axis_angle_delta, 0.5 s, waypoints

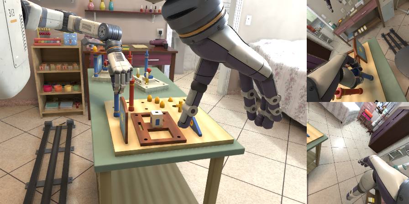R 484 -419 287, 0 0 -100, 100 0 0, 96, tips 15 -12 123, 21 106 124, 4 106 125, -13 107 122, -28 104 102. L 401 162 129, 0 0 -100, -26 97 0, 15, tips 15 -29 124, 24 -58 126, 7 -58 126, -10 -41 66, -22 -39 59. Base. Camera 294 -704 439, 26 89 -38, 96 -26 5

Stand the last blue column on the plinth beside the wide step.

right position: 0.0 -0.1 0.1
left position: 0.0 0.0 0.4; rotation: -0.24 0.01 0.97 0.4; gripper: 0.0; thumb: 0.1 -0.6 -0.1; index: -0.1 0.4 -0.1; middle: 0.0 0.2 0.0; ring: 0.0 0.0 -0.3; little: 0.1 0.0 -0.2
base: 0.0 0.0 0.0
